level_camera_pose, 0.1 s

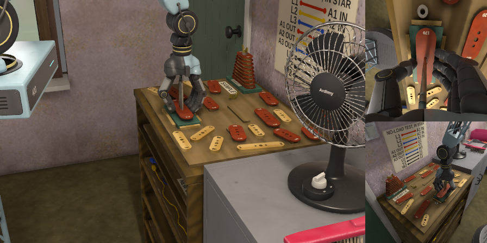R -10 587 1391, -2 100 1, 96 1 28, 40, tips 0 -34 175, 30 28 178, 0 28 178, -30 29 177. Camera 642, -1 42 91, 100 1 0
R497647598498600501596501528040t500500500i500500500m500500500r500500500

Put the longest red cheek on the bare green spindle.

R497647598499600501596501528025t500501501i500503501m500501501r500504502
